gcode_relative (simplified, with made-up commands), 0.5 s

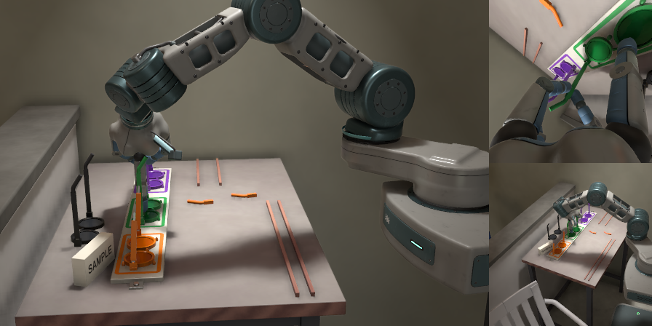R 575 -320 103, -9 -69 -72, 99 -14 1, 3, tips 0 -11 157, 108 0 151, 0 11 157, -108 0 151. Base. Camera 657 936 494, -22 -93 -31, -97 23 0

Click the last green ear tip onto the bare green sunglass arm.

G91 G1 X-0.5 Y-0.2 Z-1.6 A-0.2 B0.2 C-0.1 S0.0
M100 (thumb) 0.0 -2.2 1.1
M100 (middle) 0.0 5.5 3.1
